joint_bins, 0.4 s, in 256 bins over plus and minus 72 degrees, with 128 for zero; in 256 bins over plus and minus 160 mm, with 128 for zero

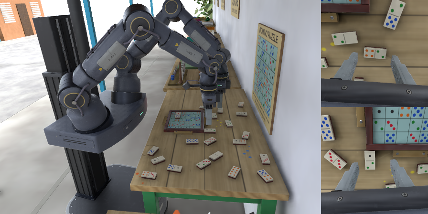R joints -31 58 -4 79 -18 55 25, 498 46 62, -1 0 -100, -28 96 0, 58. L joints 1 43 -4 90 -24 48 19, 519 243 49, 0 0 -100, -12 99 0, 61. Torso joints 397. Base. Camera 660 -826 518, -36 84 -41, 93 36 -8

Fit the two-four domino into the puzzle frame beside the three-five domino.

128 128 128 127 128 129 128 141 128 128 128 128 128 128 128 142 128 128 128 128
